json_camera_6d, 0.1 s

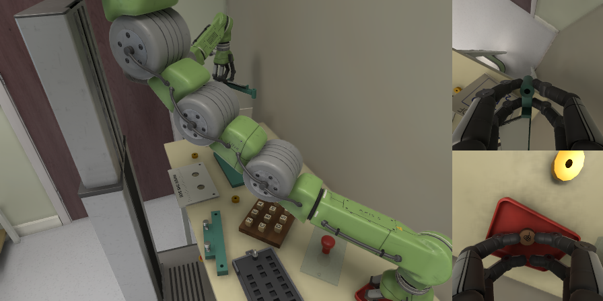R 389 365 682, 14 71 69, -86 -26 44, 19, tips 18 -18 131, 18 17 131, -18 10 127, -18 -10 127. L -7 -322 1362, 4 82 57, 67 -44 60, 11, tips 19 13 145, 18 -14 145, -18 -14 145, -18 13 146. Base. Camera 1514, -4 -82 -57
{"right": {"position": [0.389, 0.365, 0.682], "rotation": [-0.494, 0.651, -0.577, -0.858, -0.260, 0.442], "gripper": 0.019, "thumb": [0.018, -0.018, 0.131], "index": [0.018, 0.017, 0.131], "middle": [-0.018, 0.010, 0.127], "ring": [-0.018, -0.010, 0.127]}, "left": {"position": [-0.007, -0.322, 1.362], "rotation": [-0.742, -0.356, 0.568, 0.669, -0.441, 0.598], "gripper": 0.011, "thumb": [0.019, 0.013, 0.145], "index": [0.018, -0.014, 0.145], "middle": [-0.018, -0.014, 0.145], "ring": [-0.018, 0.013, 0.146]}, "base": [0.000, 0.000, 0.000]}

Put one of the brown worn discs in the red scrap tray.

{"right": {"position": [0.389, 0.366, 0.682], "rotation": [-0.494, 0.650, -0.577, -0.858, -0.260, 0.442], "gripper": 0.018, "thumb": [0.018, -0.019, 0.131], "index": [0.018, 0.018, 0.131], "middle": [-0.018, 0.010, 0.127], "ring": [-0.018, -0.010, 0.127]}, "left": {"position": [-0.007, -0.322, 1.361], "rotation": [-0.742, -0.350, 0.572, 0.669, -0.439, 0.599], "gripper": 0.000, "thumb": [0.018, -0.015, 0.130], "index": [0.019, 0.029, 0.116], "middle": [-0.018, 0.032, 0.108], "ring": [-0.017, -0.033, 0.110]}, "base": [0.000, 0.000, 0.000]}
